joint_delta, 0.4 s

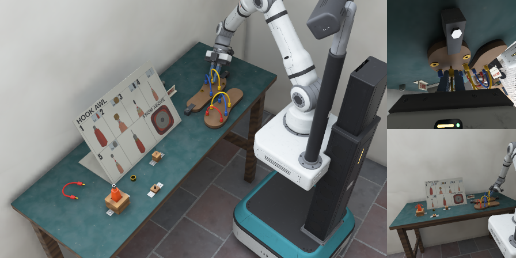R joints 10 39 108 41 69 -134, 507 58 47, -27 67 -69, -96 -19 20, 12. Torso joints 430. Base. Camera -571 1290 1486, 48 -49 -73, -73 -69 -2

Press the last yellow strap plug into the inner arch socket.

R500483501496511511488
